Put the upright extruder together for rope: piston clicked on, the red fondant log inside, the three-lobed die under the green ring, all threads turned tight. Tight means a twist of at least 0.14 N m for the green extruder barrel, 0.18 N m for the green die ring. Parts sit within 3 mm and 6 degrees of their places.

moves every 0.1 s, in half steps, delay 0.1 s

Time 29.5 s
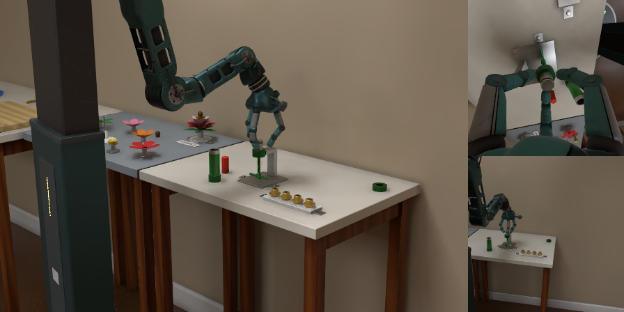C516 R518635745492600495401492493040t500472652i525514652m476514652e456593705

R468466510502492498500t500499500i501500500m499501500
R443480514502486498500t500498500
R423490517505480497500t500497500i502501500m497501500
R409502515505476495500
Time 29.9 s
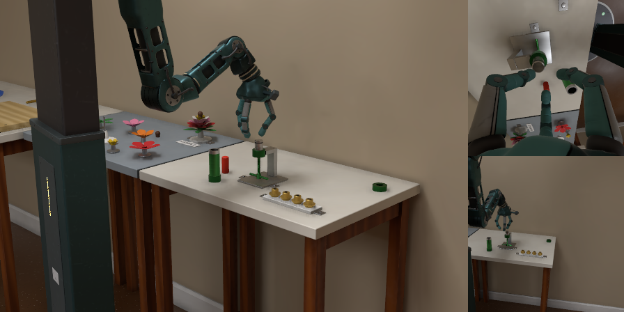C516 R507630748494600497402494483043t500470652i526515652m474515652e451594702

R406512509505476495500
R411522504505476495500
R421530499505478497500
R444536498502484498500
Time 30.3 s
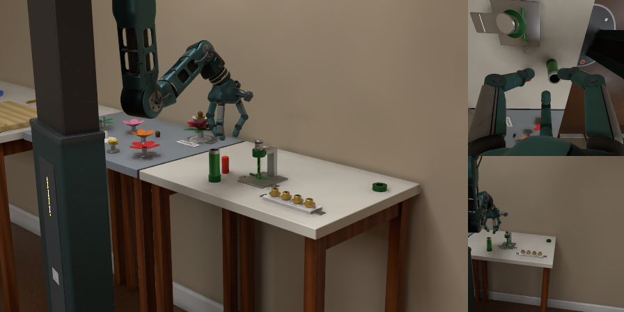C516 R489634749499600499406499466046t500469652i527515652m473516652e440595690

R470534498502492498500
R490524499502496500500
hold
R500502500
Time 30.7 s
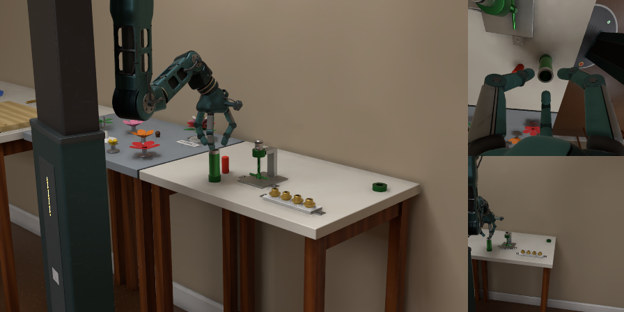C516 R485639749500600500408500462046t500469652i527515652m473516652e438595686

hold
hold
R500520500
R500542500
R500556500
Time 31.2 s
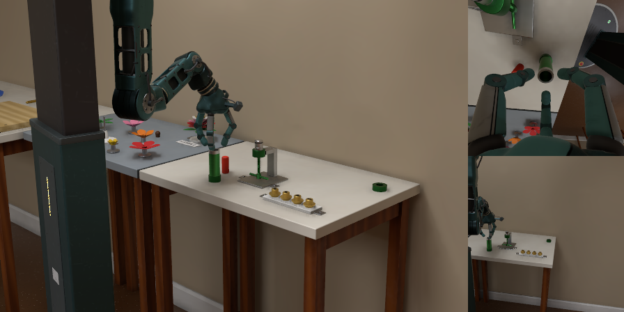C516 R485642749500600500407500462046t500469652i527515652m473516652e437595685

R500556500
R500548500
R500534500
R500518500
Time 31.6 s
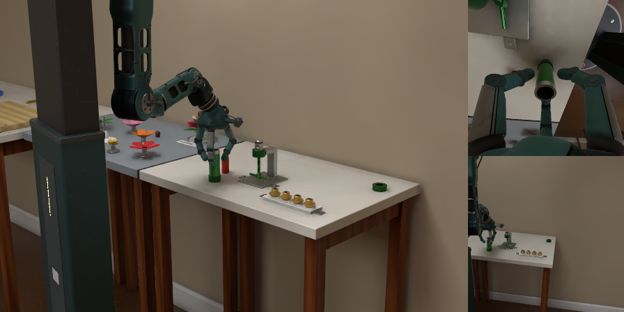C516 R485652749499600500407499462046t500469652i527515652m473516652e437595684

hold
hold
hold
R502502500t500504500i496498500m504498500
R502504500
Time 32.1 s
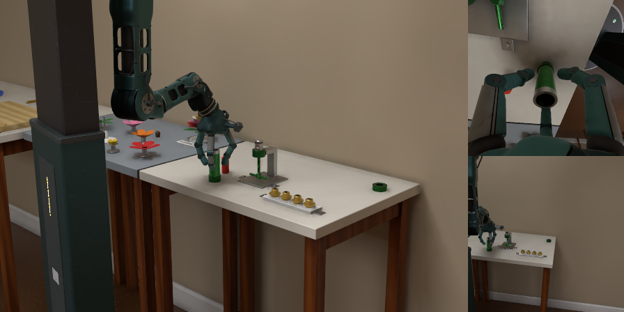C516 R485654749500600500407500462044t500470652i526515652m474515652e437595684

Rt500504500
Rt500504500i496498500m504498500
Rt500504500
Rt500504500i496498500m504498500
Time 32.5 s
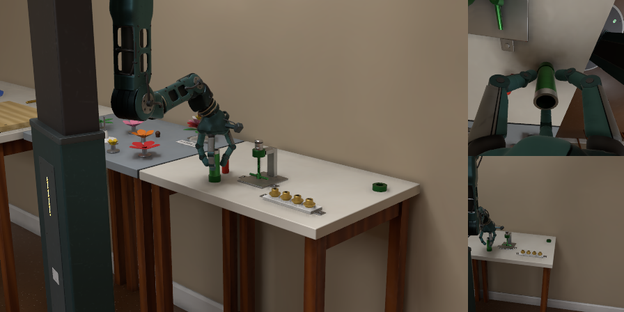C516 R485654749500600500407500462033t500475652i522512652m478513652e437595684

Rt500504500i496498500m504498500
Rt500499500i496498500m504498500
R500496500t500501499i498499499m502499499
R504472501500498500500t500506498i493496497m506496497
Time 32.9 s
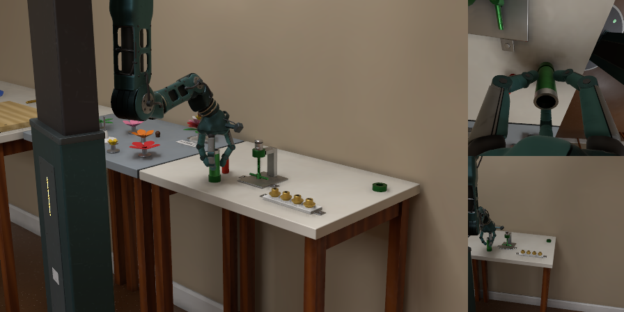C516 R485654749500600500407500462030t500476652i520511653m480511653e437595684

R510444501500496500500t500511496i489494494m511494494
R524422503500496500500t500512496i487493494m512493494
R538410501500496500500m512493494
R552408501500496500500
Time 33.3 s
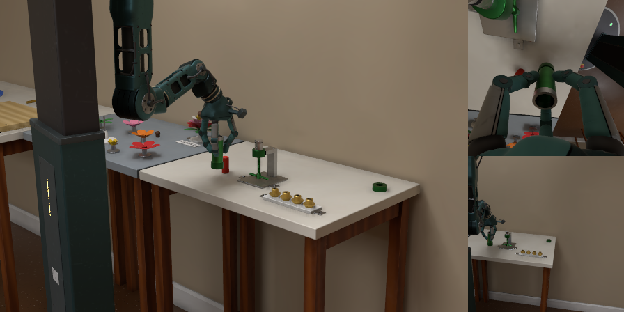C516 R490639749500600500409500459026t500478652i518511652m482511652e438595688

R561414499
R571422496
R576428491
R579440485498504500500
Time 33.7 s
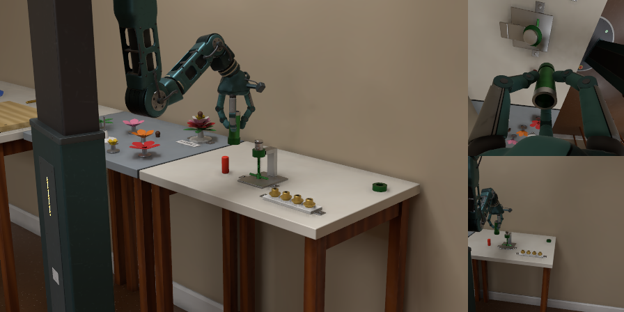C516 R504622748500600500409500458026t500478652i518511652m482511652e447595698

R573456482498506500500
R557482486500506500500
R538504489500506500500
R517512494
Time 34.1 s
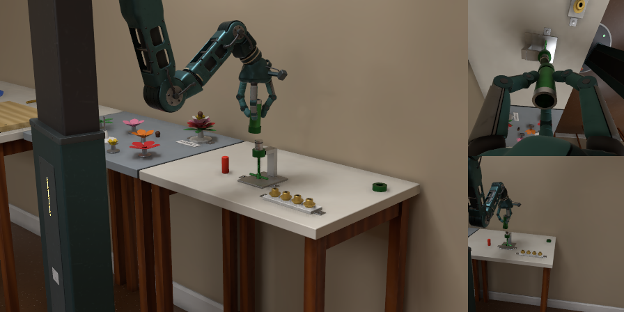C516 R516617745499600500407499462026t500478652i518511652m482511652e456593703

R504506499
R500502500500500498500
hold
hold
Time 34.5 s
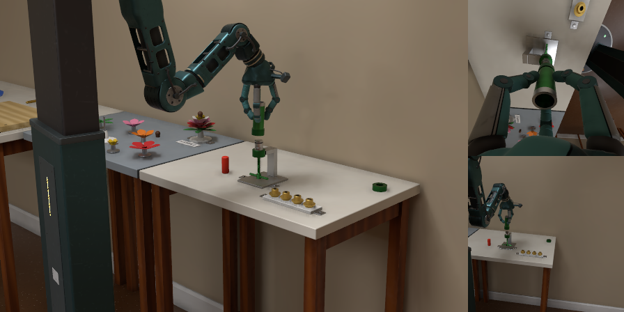C516 R517618745500600500407500463026t500478652i518511652m482511652e455593703

hold
R496514499500500498500
R494528501501500496500
R496534501
R498534500500500498500
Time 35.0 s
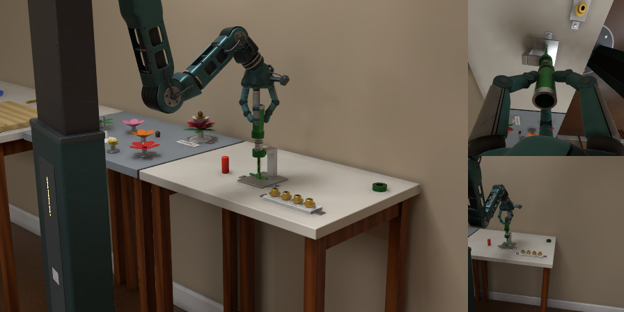C516 R517622745502600500407501463026t500478652i518511652m482511651e453594701

R500534498
R502536500
R504524503
hold
